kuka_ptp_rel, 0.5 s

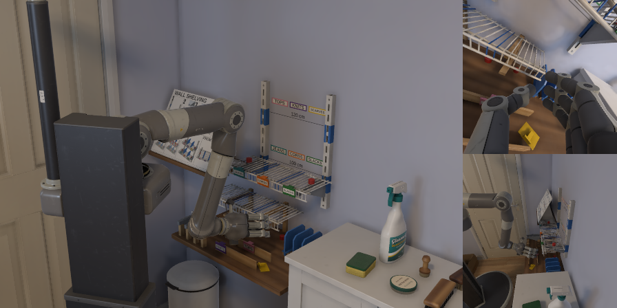R joints 32 86 5 113 45 -111 94, 535 -298 138, 73 -61 -31, -44 -77 47, 15, tips 0 -20 176, 30 18 178, 0 18 178, -30 18 178. Torso joints 931. Base. Camera -1366 -697 1131, 91 25 -34, 26 -97 0

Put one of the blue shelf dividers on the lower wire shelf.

PTP_REL {A1 8.26, A2 8.72, A3 3.32, A4 -9.80, A5 -3.51, A6 -4.07, A7 15.98}
